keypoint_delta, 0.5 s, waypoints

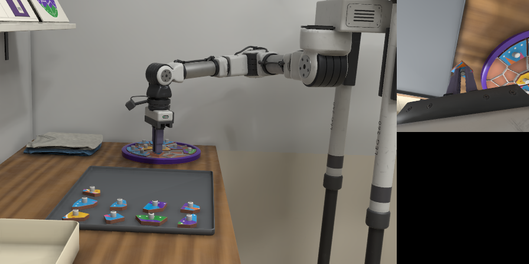R -109 373 1545, -1 100 0, -44 0 90, 12. Base. Camera 1184, 1 20 98, 100 -4 0

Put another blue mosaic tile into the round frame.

R529505620493501511508501493 B500500500
